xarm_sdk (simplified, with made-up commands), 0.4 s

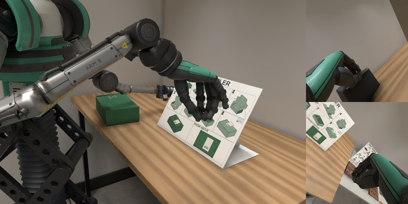R 500 -243 1062, 26 -9 -96, 81 56 17, 0, tips 14 42 124, 21 51 126, 5 50 125, -12 51 121, -27 87 109. L 614 464 866, 81 -7 -58, -58 6 -81, 0, tips 16 -42 123, 20 -54 126, 4 -53 124, -12 -49 121, -28 -51 109. Base. Camera 422 -761 1265, -5 95 -32, 100 6 1
right.set_servo_cartesian([499.9, -243.2, 1061.6, 170.1, 12.8, 122.4])
right.set_gripper_position(0)
right.move_thumb(14.4, 41.6, 123.5)
right.move_index(21.4, 51.1, 125.7)
right.move_middle(4.5, 49.9, 125.0)
right.move_ring(-12.3, 51.0, 121.5)
right.move_little(-27.4, 86.9, 109.1)
left.set_servo_cartesian([614.1, 464.3, 865.8, -125.6, 0.5, -95.0])
left.set_gripper_position(0)
left.move_thumb(15.7, -42.1, 122.9)
left.move_index(19.8, -54.4, 125.6)
left.move_middle(3.7, -52.8, 123.8)
left.move_ring(-12.2, -49.2, 121.3)
left.move_little(-28.0, -51.4, 109.2)
base.move(0.0, 0.0, 0.0)

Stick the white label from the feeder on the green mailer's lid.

right.set_servo_cartesian([498.9, -243.3, 1062.3, 170.1, 12.9, 122.4])
right.move_thumb(14.9, 44.1, 123.2)
right.move_index(21.4, 48.7, 125.2)
right.move_middle(4.1, 48.9, 125.0)
right.move_ring(-12.3, 51.2, 121.5)
right.move_little(-27.4, 87.0, 109.1)
left.set_servo_cartesian([577.6, 465.8, 906.4, -125.8, 0.5, -95.0])
left.move_thumb(15.8, -46.3, 120.9)
left.move_index(20.8, -45.9, 122.1)
left.move_middle(4.0, -50.9, 123.2)
left.move_ring(-11.7, -47.1, 120.4)
left.move_little(-27.1, -51.9, 109.1)
base.move(-0.1, 0.0, 0.0)
